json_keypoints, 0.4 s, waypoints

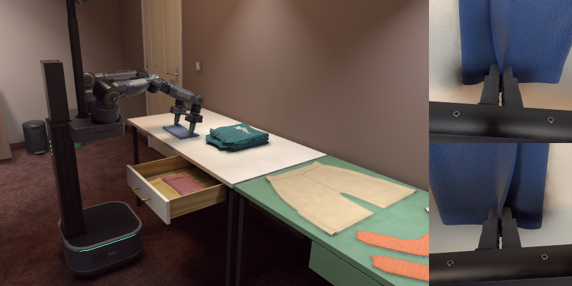R 622 -132 814, -21 0 -98, 98 1 -21, 3. L 628 103 813, -21 0 -98, -98 -2 21, 3. Base. Camera -423 -1982 1491, 52 78 -33, 84 -55 2
{"right": {"points": [647.2, -131.8, 931.1, 610.8, -132.5, 816.2, 633.5, -132.2, 811.3]}, "left": {"points": [653.5, 103.5, 930.0, 616.6, 102.9, 815.2, 639.2, 103.2, 810.3]}, "base": [0.0, 0.0, 0.000]}

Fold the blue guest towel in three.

{"right": {"points": [653.6, -131.2, 930.1, 617.9, -132.4, 814.9, 641.0, -132.1, 810.2]}, "left": {"points": [656.8, 104.2, 929.3, 621.1, 102.9, 814.2, 643.3, 103.2, 809.6]}, "base": [0.0, 0.3, 0.000]}
